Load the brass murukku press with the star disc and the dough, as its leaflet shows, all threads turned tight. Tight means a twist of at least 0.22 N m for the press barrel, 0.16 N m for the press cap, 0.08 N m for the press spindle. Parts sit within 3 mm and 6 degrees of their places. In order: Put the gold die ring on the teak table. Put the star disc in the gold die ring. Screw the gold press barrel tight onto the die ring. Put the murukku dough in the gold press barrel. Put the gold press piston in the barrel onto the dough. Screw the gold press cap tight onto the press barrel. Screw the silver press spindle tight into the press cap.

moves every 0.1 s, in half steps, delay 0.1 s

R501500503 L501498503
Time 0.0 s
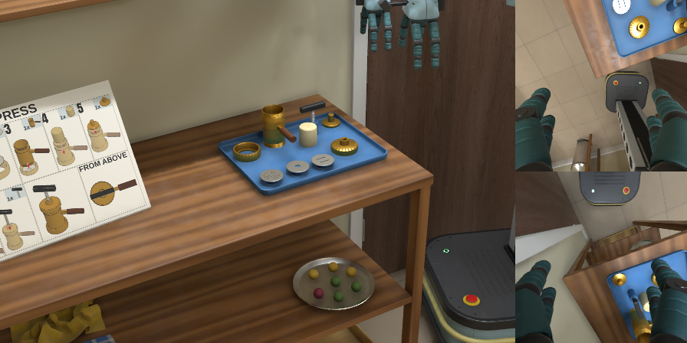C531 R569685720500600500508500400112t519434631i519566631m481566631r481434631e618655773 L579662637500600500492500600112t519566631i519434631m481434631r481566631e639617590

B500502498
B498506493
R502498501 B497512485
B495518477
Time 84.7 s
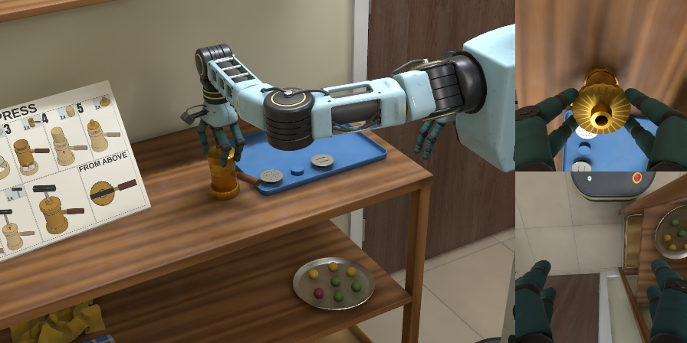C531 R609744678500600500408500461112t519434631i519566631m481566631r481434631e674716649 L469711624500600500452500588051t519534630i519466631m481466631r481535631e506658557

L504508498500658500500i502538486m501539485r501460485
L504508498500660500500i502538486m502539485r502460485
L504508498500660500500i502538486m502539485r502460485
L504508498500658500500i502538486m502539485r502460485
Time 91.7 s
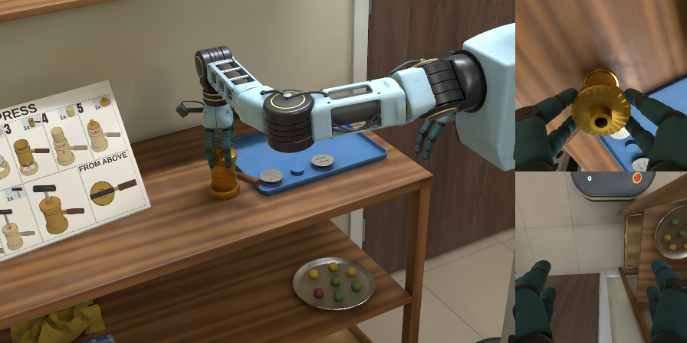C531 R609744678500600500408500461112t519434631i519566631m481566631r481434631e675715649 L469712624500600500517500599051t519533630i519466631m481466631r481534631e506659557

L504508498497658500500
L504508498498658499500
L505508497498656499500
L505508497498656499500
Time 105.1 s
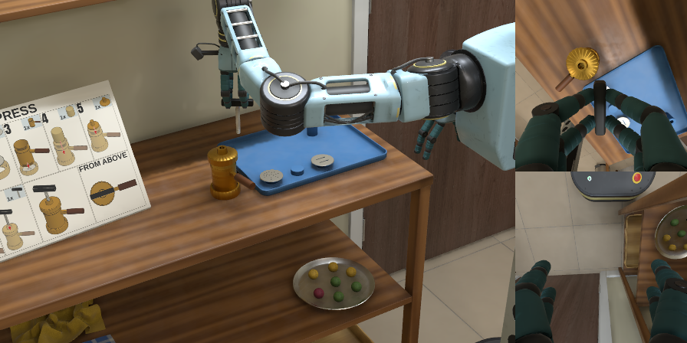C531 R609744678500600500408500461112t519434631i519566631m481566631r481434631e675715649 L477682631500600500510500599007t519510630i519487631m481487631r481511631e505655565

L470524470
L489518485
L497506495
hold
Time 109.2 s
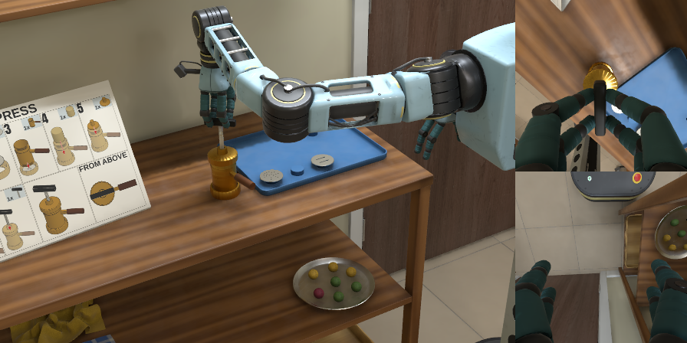C531 R609744678500600500408500461112t519434631i519566631m481566631r481434631e675715649 L470691625500600500530500595007t519510630i519487631m481488630r481511630e505655559

L503504500500642503500t500479489i500536475m500534478r500468479
L501502498500622503500t500489496i500519491m500518492r500483492
L501498498502578501500t500501500i500499500m500499500r500501500
L501494498502538501500t500502500i500498500m500497500r500502500
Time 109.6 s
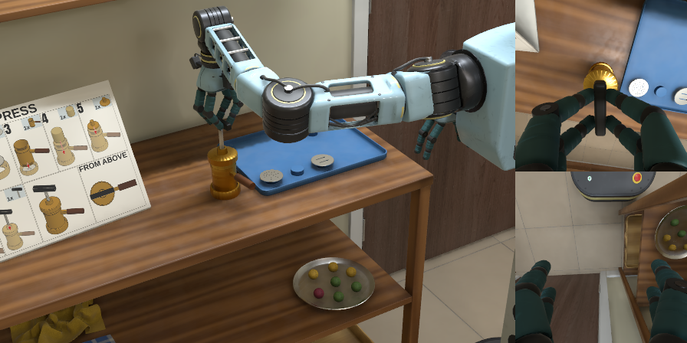C531 R609744678500600500408500461112t519434631i519566631m481566631r481434631e675715649 L470691625500600500583500555008t519511631i519487631m481487630r481511631e505655559

L501488498t500504500i500496500m500496500r500504500
L501476498t500509500i500492500m500491500r500509500
L501460498t500510500i500492500r500509500
L493458496t500507500i500495500m500495501
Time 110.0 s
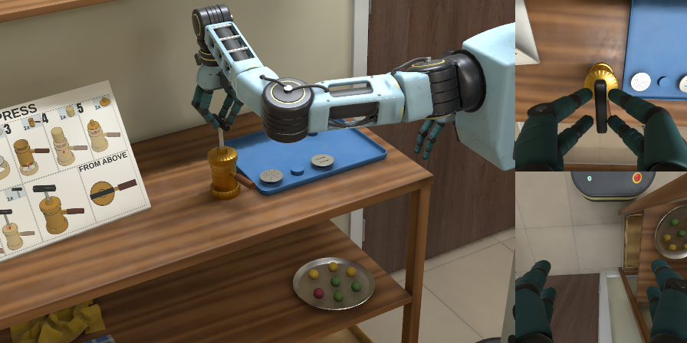C531 R609744678500600500408500461112t519434631i519566631m481566631r481434631e675715649 L469689625500600501589500546021t519518631i519481631m481481631r481518631e505655559

L478466492m500499500r500503500
L474480491
L480488493i500501500
hold
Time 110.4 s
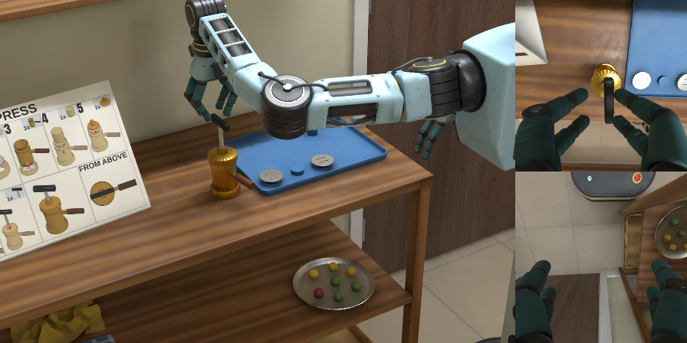C531 R609744678500600500408500461112t519434631i519566631m481566631r481434631e675715649 L466684624500600501589500546029t519522631i519477631m481478631r481523631e505654562

hold
hold
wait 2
Lt500496501i500500501m500500501r500499501
Lt500480502i500505503m500503505r500495504
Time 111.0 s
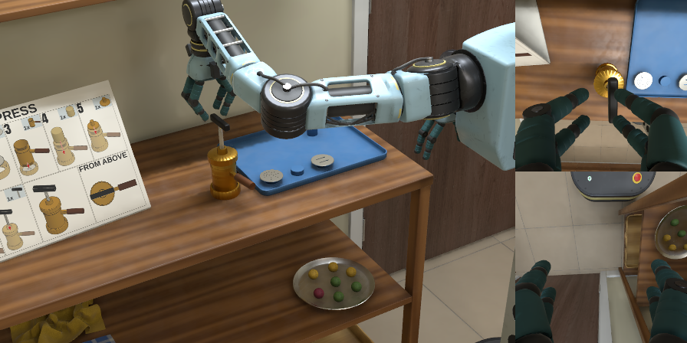C531 R609744678500600500408500461112t519434631i519566631m481566631r481434631e675715649 L465684623500600501589500546028t519522631i519478631m481478631r481523631e505654562

Lt500462497i500508507m500507507r500493507
Lt500449486i500509507m500510507r500490507
Lt500460485i500509505m500509505r500491505
Li500509501m500507502
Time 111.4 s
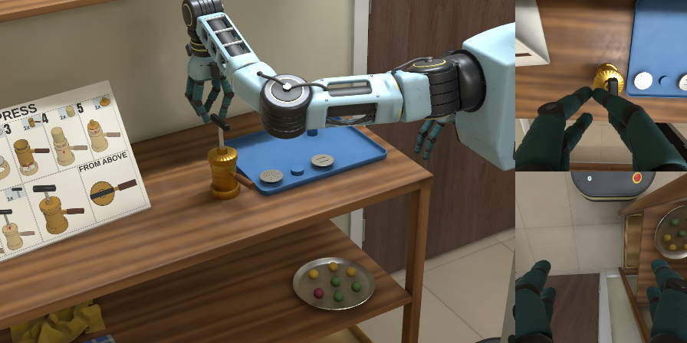C531 R609744678500600500408500461112t519434631i519566631m481566631r481434631e675715649 L465684623500600501589500546000t519491632i519480638m481483637r481517637e505654562

Lt500485490i500508500
Lt499488491i500509500m500502499r500498499
Lt494497496i500516494m500503494r500497495
Lt490509501i500521482m500500482r500499483
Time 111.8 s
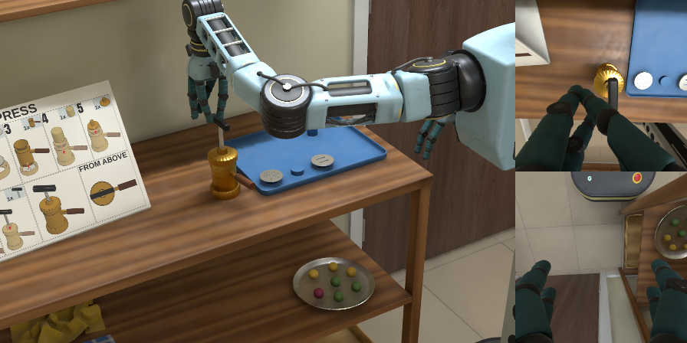C531 R609744678500600500408500461112t519434631i519566631m481566631r481434631e675715649 L465684623500600501589500546000t518480629i519469641m481489639r481511639e505654562

Lt486517502i500515471m500500471r500502472
Lt487518502i500510471m500495472r500503471
Lt494510501i500508476r500504481
Lt496506500i500499490r500503492
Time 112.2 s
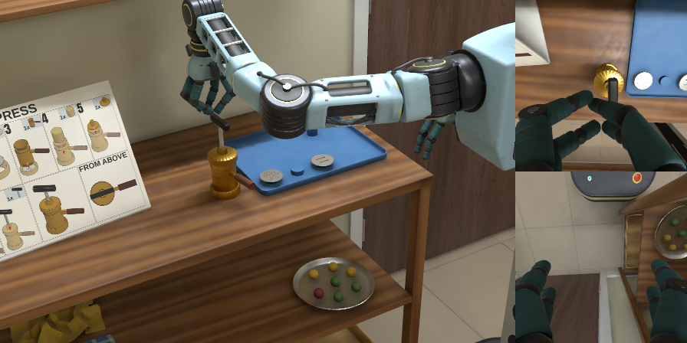C531 R609744678500600500408500461112t519434631i519566631m481566631r481434631e675715649 L465684623500600501589500546000t505495631i519485620m481491616r481509617e505654562

Lt499501500m500498495r500504497
Lt499501500i500499497r500501497
L497512497m500500499
L488530498t499499500i500502496r500500498
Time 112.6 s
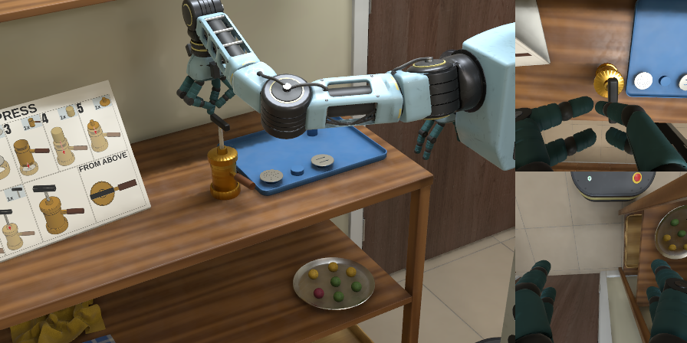C531 R609744678500600500408500461112t519434631i519566631m481566631r481434631e675715649 L465684623500600501589500546000t502500631i519485610m481487606r481513608e505654562

L487540497
L491536498
L496522515500494500500t499500501
L497510541500486500500
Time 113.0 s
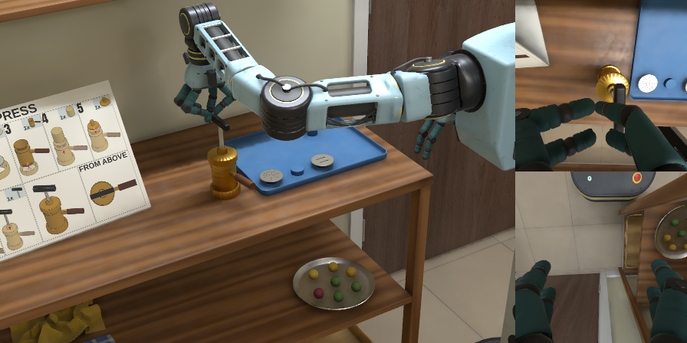C531 R609744678500600500408500461112t519434631i519566631m481566631r481434631e675715649 L463689623500600501589500546000t502500632i519487606m481487606r481513606e505655562

L514504558500480500500
L541502560500476500500
L568500541500474503500
L585498514502472501500t500501500
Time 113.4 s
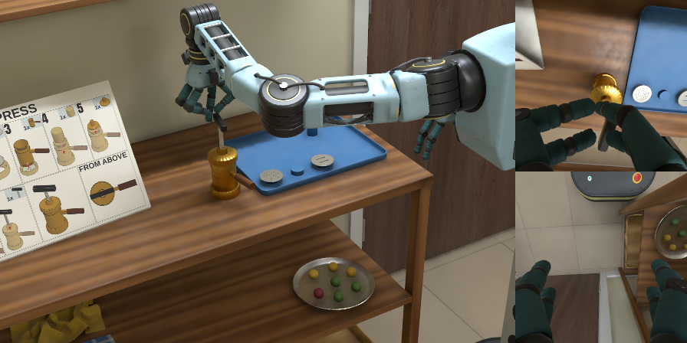C531 R609745678500600500408500461112t519434631i519566631m481566631r481434631e675715649 L464691631500600500584500554000t501499632i519487606m481487606r481513606e504657568

L583498478500472500500
L574500449501472498500
L547500428500472497500
L519500414500472497500
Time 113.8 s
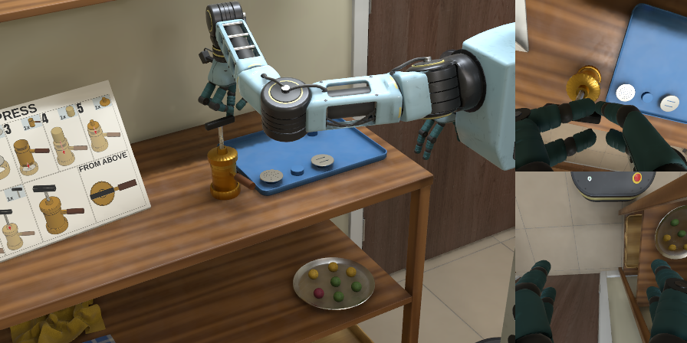C531 R609744678500600500408500461112t519434631i519566631m481566631r481434631e675715649 L476691630499600501575501566000t501500632i519487606m481487606r481513606e505656561

L486500418500472497500
L455500429500472497500
L433500455500472500500t500499499
L420498483500472500500
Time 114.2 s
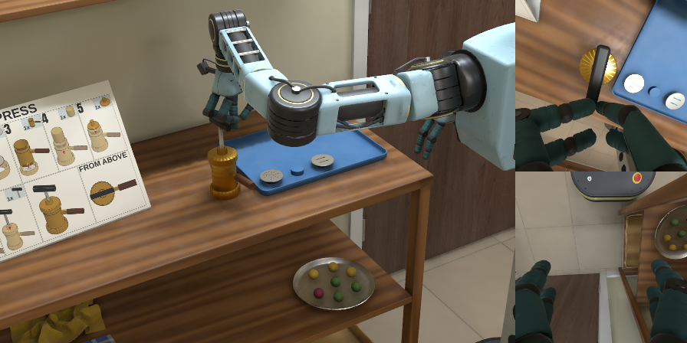C531 R609744678500600500408500461112t519434631i519566631m481566631r481434631e675715649 L476691618499600501564500577000t501501633i519487606m481487606r481513606e508652550

L422500516500472500500t500498499
L433500546500472500500
L458500569499472502500e482526597
L488500583499472502500e488516592
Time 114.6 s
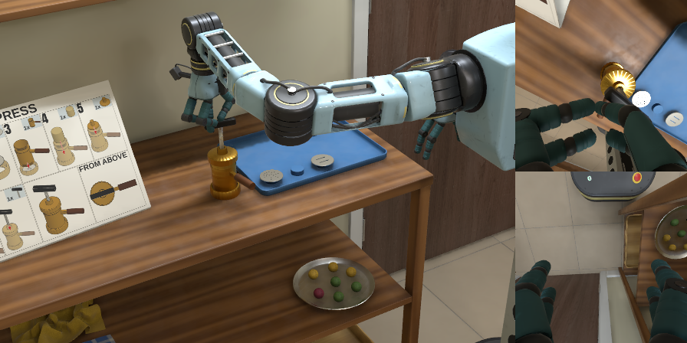C531 R609744678500600500408500461112t519434631i519566631m481566631r481434631e675715649 L464691618501600501551499586000t501499632i519487606m481487606r481513606e506654557

L522498583500472503500e493510570
L552498572500474503500
L574498546500474503500t500501501
L585500517500472503500
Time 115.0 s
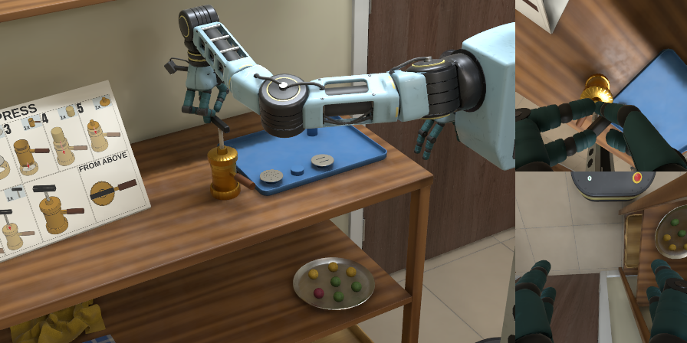C531 R609745678500600500408500461112t519434631i519566631m481566631r481434631e675715649 L464692631500600501537499593000t501498632i519487606m481487606r481513606e504657568

L584500481500472500500t500502501
L574500452501472498500
L549500429501472498500
L521500416500472497500
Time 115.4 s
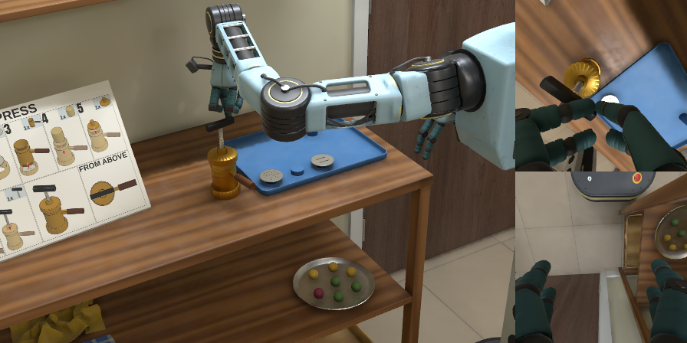C531 R609745678500600500408500461112t519434631i519566631m481566631r481434631e675715649 L476692631499600501523500597000t501500633i519487606m481487606r481513606e505656562

L488498417500472497500
L458498429500472497500t499499499
L435498453500472497500
L420500480500472500500t500498499
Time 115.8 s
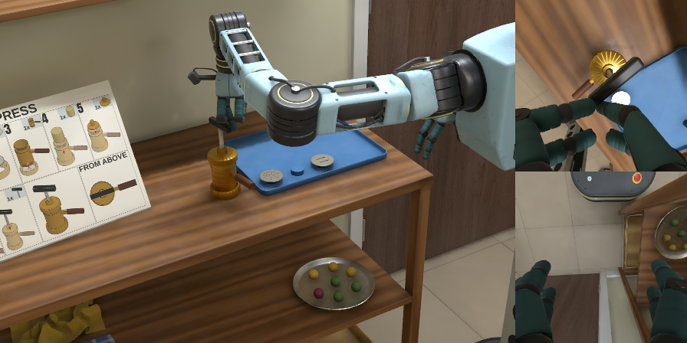C531 R609744678500600500408500461112t519434631i519566631m481566631r481434631e675715649 L476692619499600501508499600000t501501633i519487606m481487606r481513606e508652550

L420500514500474500500
L430500543499474502500
L456500568499472502500
L486500582499472502500
